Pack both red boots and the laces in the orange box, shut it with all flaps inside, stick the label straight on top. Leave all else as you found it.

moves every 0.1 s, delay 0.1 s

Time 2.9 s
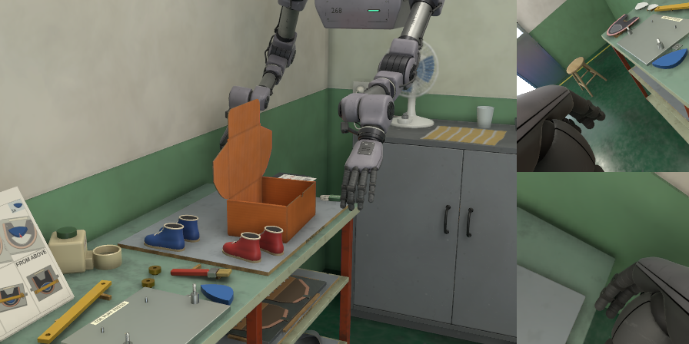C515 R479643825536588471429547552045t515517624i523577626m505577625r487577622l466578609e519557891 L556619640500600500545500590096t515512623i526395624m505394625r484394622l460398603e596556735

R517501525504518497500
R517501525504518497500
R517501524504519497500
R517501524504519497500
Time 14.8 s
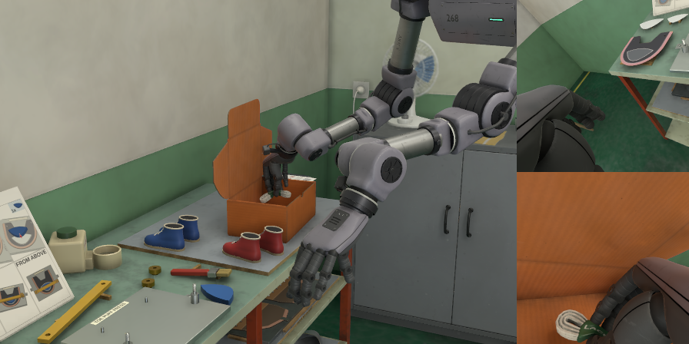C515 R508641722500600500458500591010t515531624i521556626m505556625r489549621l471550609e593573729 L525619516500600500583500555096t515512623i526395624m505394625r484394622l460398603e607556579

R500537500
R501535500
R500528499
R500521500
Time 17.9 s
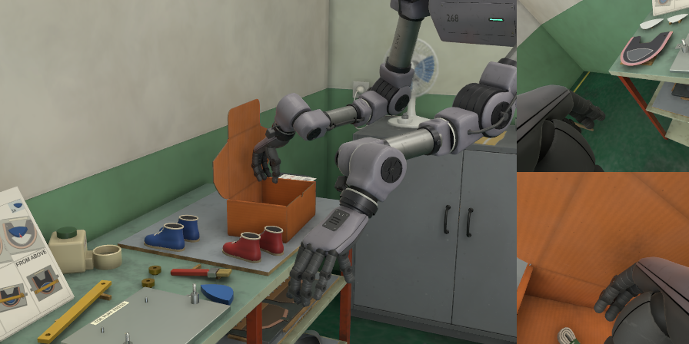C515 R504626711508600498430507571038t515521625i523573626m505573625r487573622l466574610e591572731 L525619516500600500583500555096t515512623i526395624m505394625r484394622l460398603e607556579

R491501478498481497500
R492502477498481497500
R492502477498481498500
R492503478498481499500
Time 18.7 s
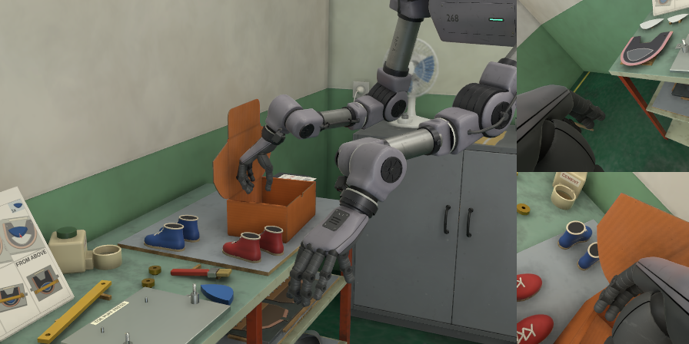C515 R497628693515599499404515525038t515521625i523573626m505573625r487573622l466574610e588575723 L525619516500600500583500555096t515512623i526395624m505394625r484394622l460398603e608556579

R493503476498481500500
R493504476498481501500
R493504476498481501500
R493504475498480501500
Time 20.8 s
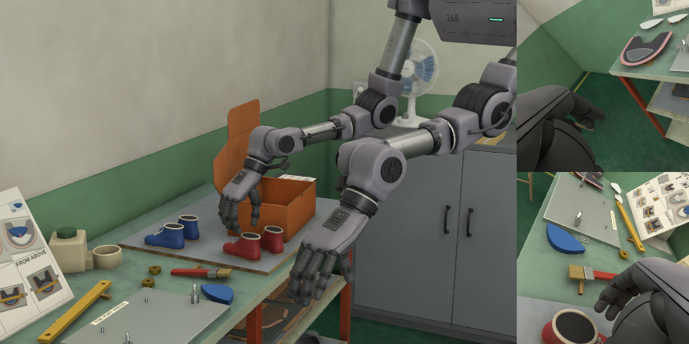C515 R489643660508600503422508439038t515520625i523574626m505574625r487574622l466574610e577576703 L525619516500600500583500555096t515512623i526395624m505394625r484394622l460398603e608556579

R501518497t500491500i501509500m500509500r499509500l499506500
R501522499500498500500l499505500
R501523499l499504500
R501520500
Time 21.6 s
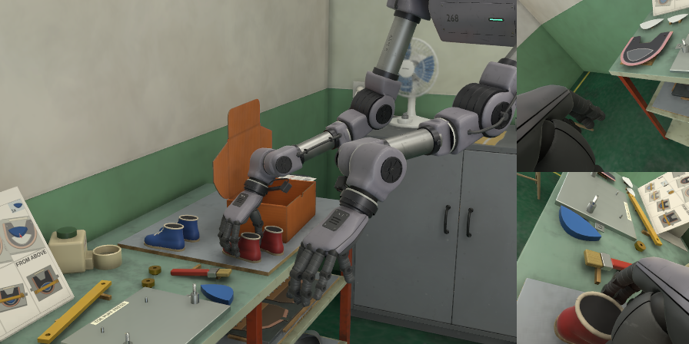C515 R489657659508600504424508436060t515509625i524584626m505585625r486585622l464585610e574576697 L525619516500600500583500555096t515512623i526395624m505394625r484394622l460398603e608556579

R500500500
Rt500502500i500499500m500498500r500498500l500499500
Rt500506500i500496500m500495500r500495500l501496500
Rt500509500i499492500m500491500r501492500l502493500
Rt500511500i499490500m500490500r501490500l502491500
Rt500511500i499489500m500489500r501489500l502490500
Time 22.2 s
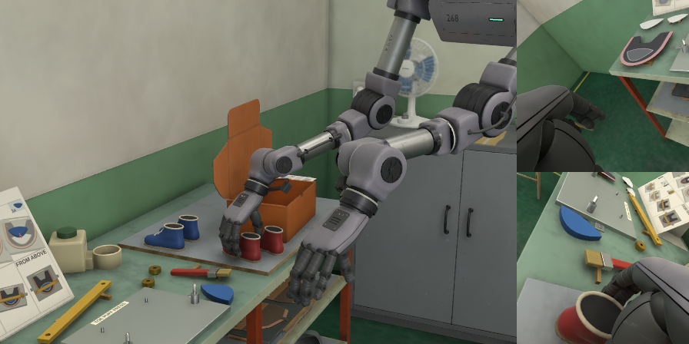C515 R490657659508600504424508436047t515516625i523579626m505578625r486579622l465579610e574576697 L525619516500600500583500555096t515512623i526395624m505394625r484394622l460398603e608556579

Rt500510500i499489500m500489500r501489500l502490500
Rt500503500i499494500m500495500r500495500l502491500
Rt500501499m500499499r500499500l501497500
Rt501508498i500497499m500499499r500498499l501496500
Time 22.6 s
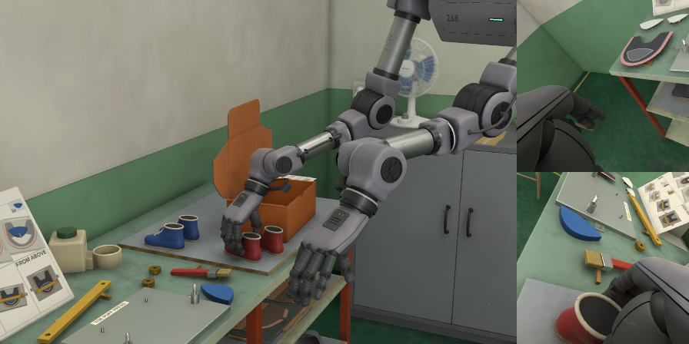C515 R489657659508600504424508436032t515522625i522568626m505569626r487570622l467568610e574576697 L525619516500600500583500555096t515512623i526395624m505394625r484394622l460398603e608556579

Rt501515496i500494498m500497498
R500498500t501518496i499492498m500495499r500497499
R499486499
R498472500i499492498m500494499l500499500
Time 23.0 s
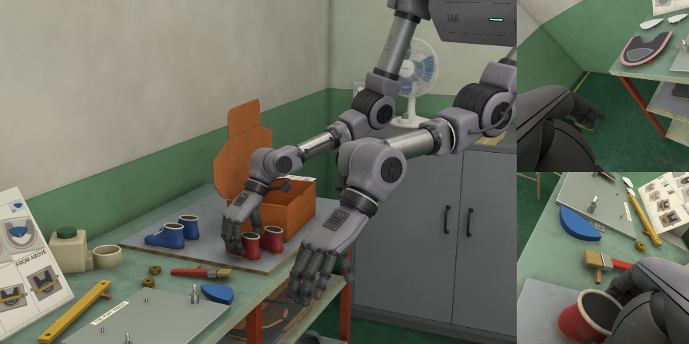C515 R490656659508600504424509436027t515526624i522567625m505569625r487570622l468565610e574576698 L525619516500600500583500555096t515512623i526395624m505394625r484394622l460398603e608556579

R501462508499498501500i499491497r500497499
R505457519499494501500m500494498
R511460531499490501500
R514464538499486501500
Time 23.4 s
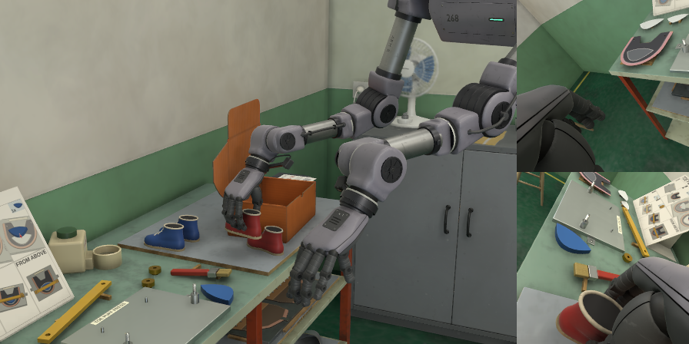C515 R490642662506600503426507433025t515527624i522565625m505568625r487569621l468564610e578576707 L525619516500600500583500555096t515512623i526395624m505394625r484394622l460398603e607556579

R517470540499482501500
R517474539500481501500t501515496m500494498l500498500
R516478537500481501500
R515483535500481500500
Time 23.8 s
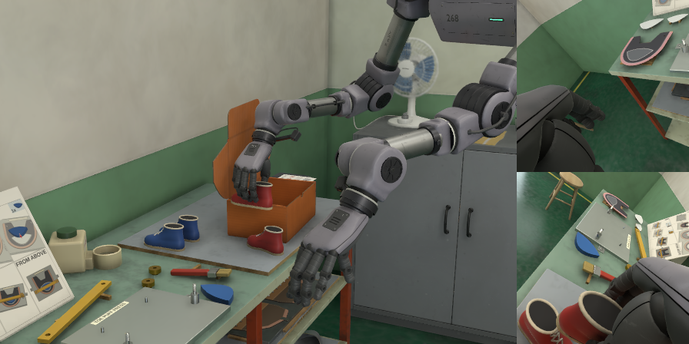C515 R497629678503600504444505417024t515527624i522565625m505568625r487569621l469563610e579569733 L525619516500600500583500555096t515512623i526395624m505394625r484394622l460398603e607556579

R514488535500481499500
R513493537501481498500
R511499536501482498500
R510502535500482498500
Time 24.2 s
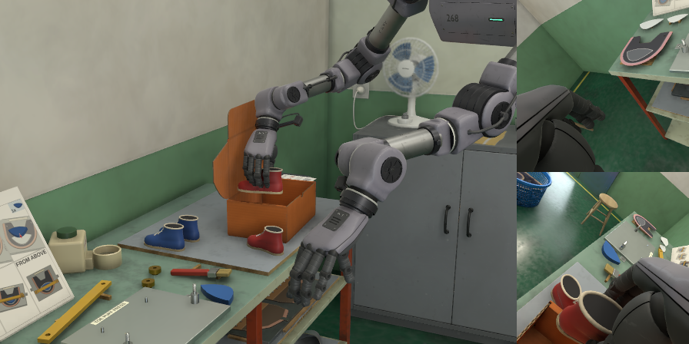C515 R504623695502600506472507404024t515527624i522565625m505567625r487569621l469562610e575553755 L525619517500600500583500555096t515512623i526395624m505394625r484394622l460398603e607556579

R510506536501482500500
R507509531502484501500
R505507519502490501500
hold
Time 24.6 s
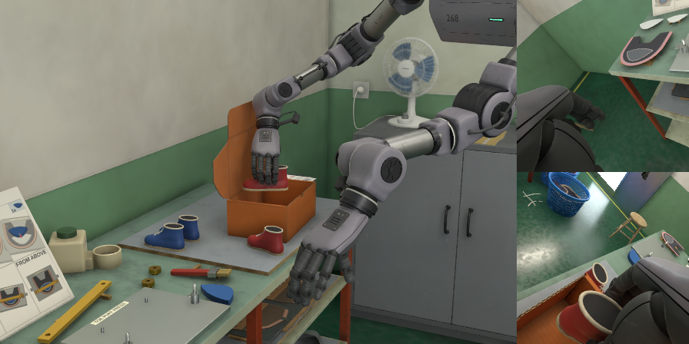C515 R508626709500600508496508400024t515527624i522565625m505567625r487569621l469562610e570541763 L525619517500600500583500555096t515512623i526395624m505394625r484394622l460398603e607556579

R500500501
hold
R500503500
R499517500
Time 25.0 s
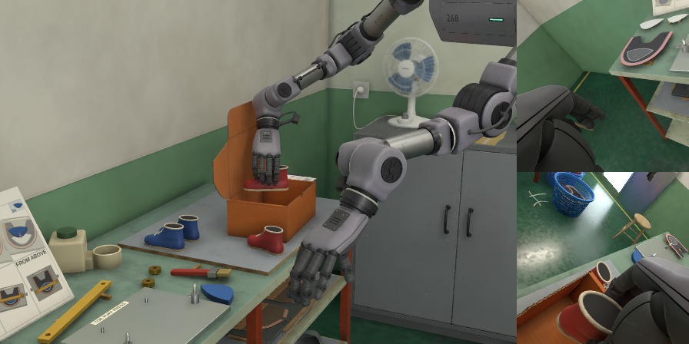C515 R508626709500600509497509400024t515527624i522565625m505567625r487569621l469562610e570540763 L525619516500600500583500555096t515512623i526395624m505394625r484394622l460398603e608556579

R499532500
R500540499500500499500
R500541500
R500539500t500514496
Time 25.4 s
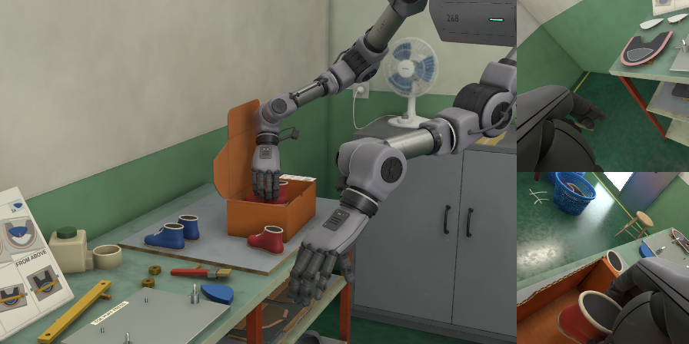C515 R507640710501600508497508400024t515527624i522565625m505567625r487569621l469562610e573552755 L525619516500600500583500555096t515512623i526395624m505394625r484394622l460398603e608556579

R501536500
R501530499
R500522499
R499512500
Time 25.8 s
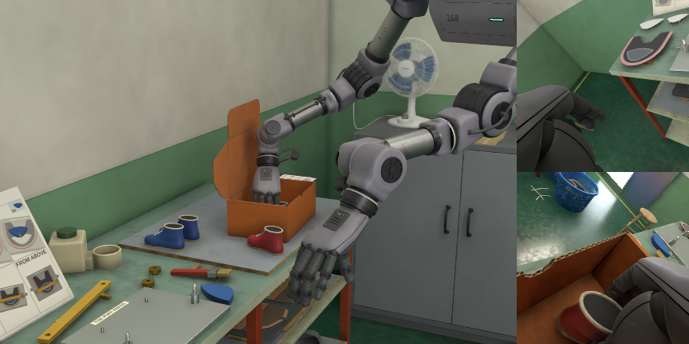C515 R508654709501600508497509400024t515527624i522565625m505568625r487569621l469562610e573562742 L525619516500600500583500555096t515512623i526395624m505394625r484394622l460398603e608556579

hold
hold
hold
Rt500510498i500494499m500495499
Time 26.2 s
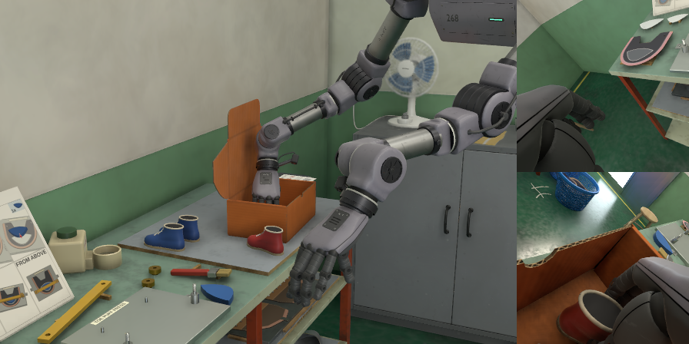C515 R507656709500600509497509400023t515528624i522565625m505568625r487569621l469562610e572563740 L525619516500600500583500555096t515512623i526395624m505394625r484394622l460398603e608556579

Rt500503500i500498500m500498500r500499500
Rt500499500i500501500m500501500r500501500
Rl500501500
Ri500501500m500501500r500501500l500502500
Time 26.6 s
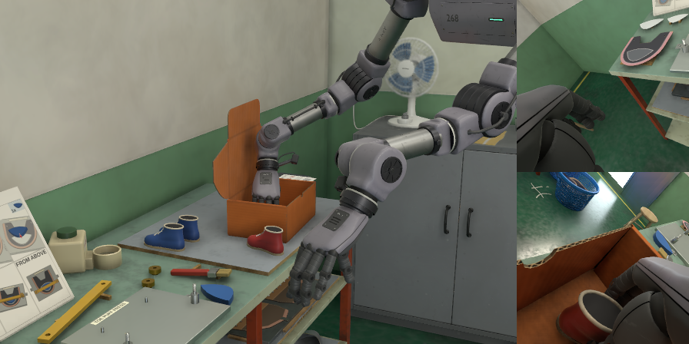C515 R507656709500600509497509400026t515526624i522566625m505569625r487570621l469562610e572563740 L525619516500600500583500555096t515512623i526395624m505394625r484394622l460398603e608556579

Rt500499500i500501500m500501500r500501500
Rt500498500i500503500m500503500r500503500l499504500
Rt500493500i501508500m500507500r499507500l498508500
Rt500489500i501513500m500510500r499510500l497512500
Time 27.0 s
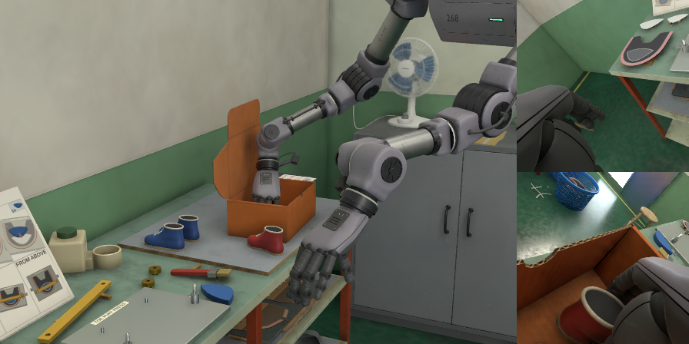C515 R507656709500600509497509400031t515524624i522569625m505571625r487572621l468565610e572563740 L525619516500600500583500555096t515512623i526395624m505394625r484394622l460398603e608556579

Ri501510500l497514500
Rr500504500
hold
hold
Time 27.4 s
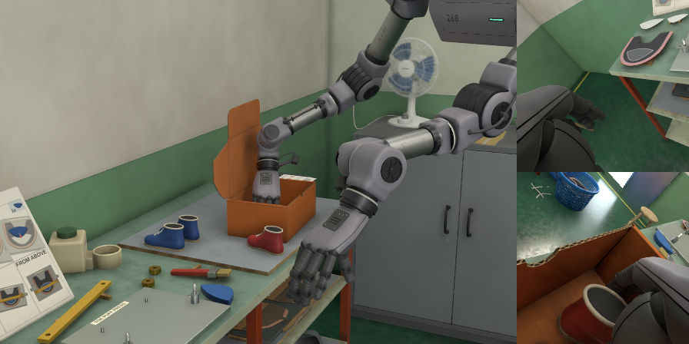C515 R507656709500600509497509400051t514514624i524580625m505580625r486581621l465581610e572563740 L525619516500600500583500555096t515512623i526395624m505394625r484394622l460398603e608556579

hold
R500498500
R500487500
R500474500
R499462502
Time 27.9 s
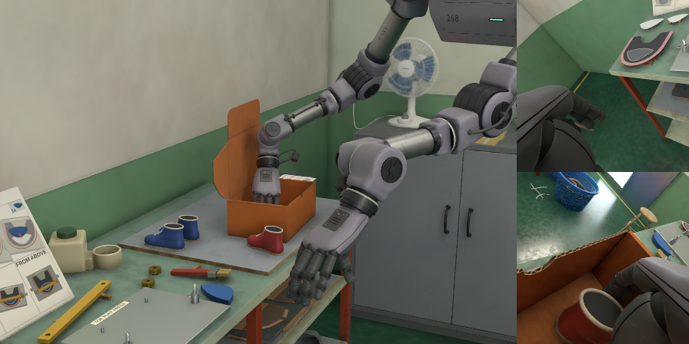C515 R507653709500600509497509400052t514514624i524580625m505580625r486581621l465581610e573562742 L525619516500600500583500555096t515512623i526395624m505394625r484394622l460398603e608556579

R499455501
R499450499
R500450495500501499500
R498456487501504499500
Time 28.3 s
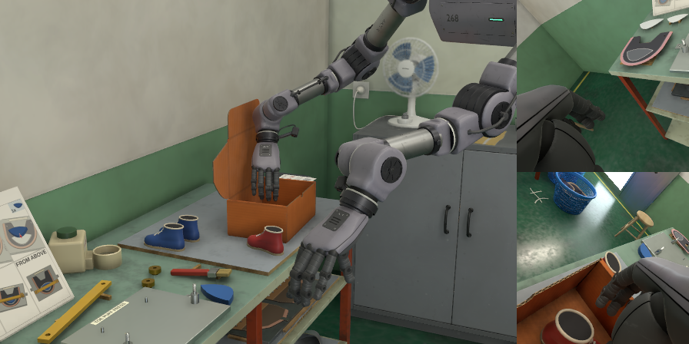C515 R507633709500600509497509400052t514514624i524580625m505580625r486581621l465581610e573551756 L525619517500600500583500555096t515512623i526395624m505394625r484394622l460398603e607556579

R495463478501507498500
R492477468501511498500
R489487462501514499500
R490495458501516499500
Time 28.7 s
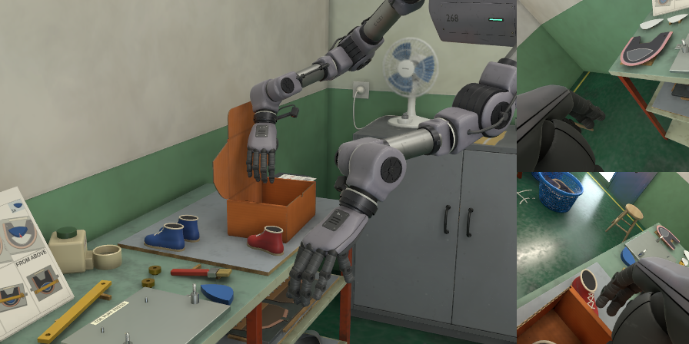C515 R506621701503599511488511401052t514514624i524580625m505580625r486581621l465581610e570544760 L525619517500600500583500555096t515512623i526395624m505394625r484394622l460398603e608556579

R490496458501517500500
R490497459501518500500
R491496462502517500500
R493496465502517500500
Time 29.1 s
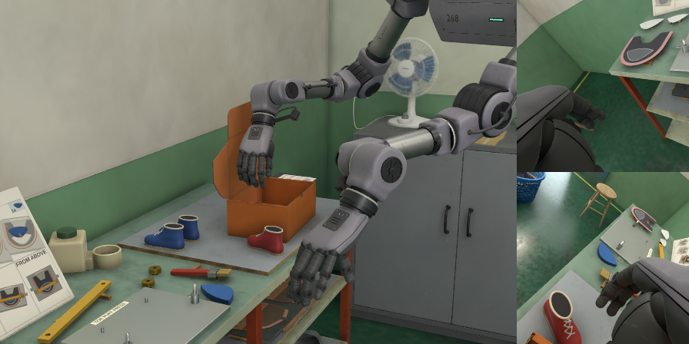C515 R501618682508599511461513409052t514514624i524580625m505580625r486581621l465581610e574562743 L525619517500600500583500555096t515512623i526395624m505394625r484394622l460398603e608556579

R494497471501515500500
R497498482501509500500
hold
hold
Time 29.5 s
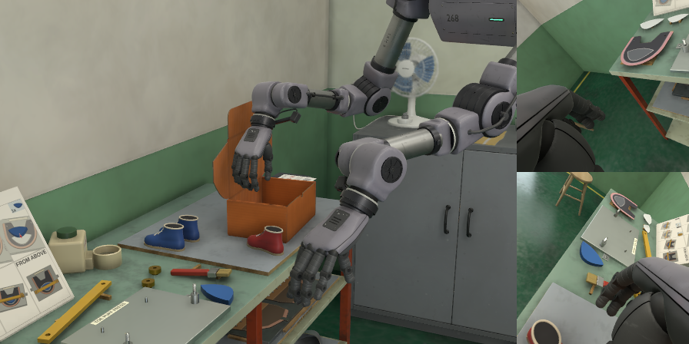C515 R499617671510599512446515417052t514514624i524580625m505580625r486581621l465581610e576571726 L525619516500600500583500555096t515512623i526395624m505394625r484394622l460398603e608556579

hold
hold
hold
B496498500
B485493500
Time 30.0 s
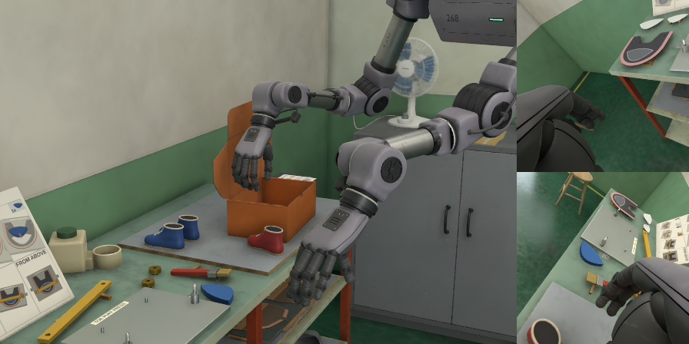C515 R499617672510599512446515417052t514514624i524580625m505580625r486581621l465581610e576571726 L525619516500600500583500555096t515512623i526395624m505394625r484394622l460398603e608556579

B472487499
B465483499
B470485499
B484492500
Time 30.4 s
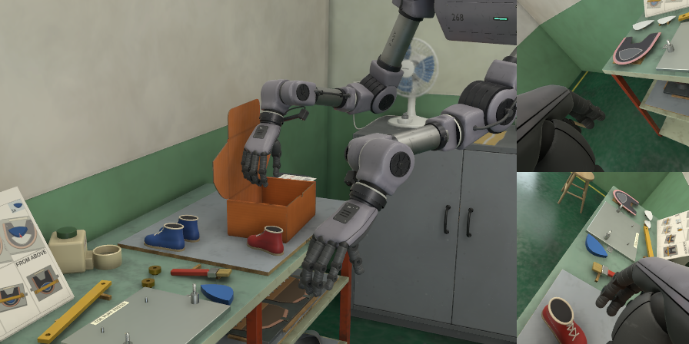C515 R506617683510599512446515417052t514514624i524580625m505580625r486581621l465581610e582571735 L532619528500600500583500555096t515512623i526395624m505394625r484394622l460398603e613556588

hold
hold
hold
hold
